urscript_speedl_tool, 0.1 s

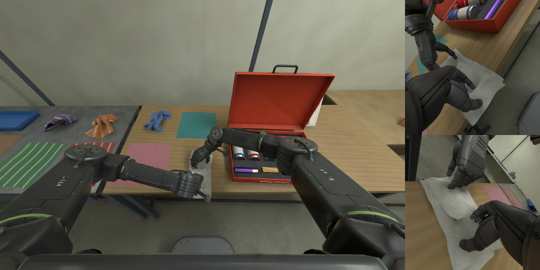R -5 630 347, -1 100 0, -90 -1 -43, 50, tips 13 8 104, 18 71 105, 3 72 105, -11 71 102, -23 73 92. L -22 626 216, -6 98 -20, -33 -21 -92, 15, tips 13 -20 105, 13 -59 105, 5 -37 62, -8 -34 56, -18 -33 50. Base. Head 0 49. Camera 643, 0 75 66, 100 0 0

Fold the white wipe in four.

speedl(in_tool([0.000, 0.000, 0.000, 0.00, 0.00, 0.00]), a=5) # right
rq_move(102) # right
set_thumb([-0.011, 0.000, -0.001]) # right
set_index([0.000, 0.000, 0.000]) # right
set_middle([0.001, 0.000, 0.010]) # right
set_ring([0.000, 0.000, 0.000]) # right
set_little([0.000, 0.000, 0.000]) # right
speedl(in_tool([0.000, 0.000, 0.000, 0.00, 0.00, 0.00]), a=5) # left
rq_move(209) # left
set_thumb([0.000, 0.000, 0.000]) # left
set_index([0.000, 0.000, 0.000]) # left
set_middle([0.000, 0.000, 0.000]) # left
set_ring([0.000, 0.000, 0.000]) # left
set_little([0.000, 0.000, 0.000]) # left
set_base([0.000, 0.000, 0.00])
set_head([0.00, 0.00])
